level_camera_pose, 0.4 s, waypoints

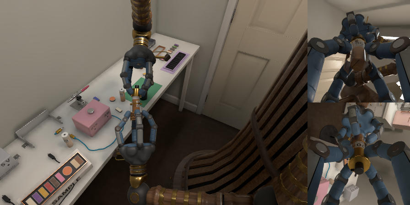R -52 488 529, -5 58 -81, -74 -57 -36, 33, tips 0 -25 178, 27 0 178, 0 27 179, -27 0 178. L -51 540 455, -7 -57 82, -97 -14 -18, 38, tips 0 28 177, 29 0 178, -1 -29 178, -28 0 178. Base. Camera 1548, 2 72 69, 100 -3 0
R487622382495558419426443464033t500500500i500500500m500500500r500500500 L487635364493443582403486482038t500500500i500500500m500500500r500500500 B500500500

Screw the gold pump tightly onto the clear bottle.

R488623380491557419427441467018t500517491i479501489m500473485r521500489 L487635364493443582403486482023t500473484i459500473m501540474r538500474
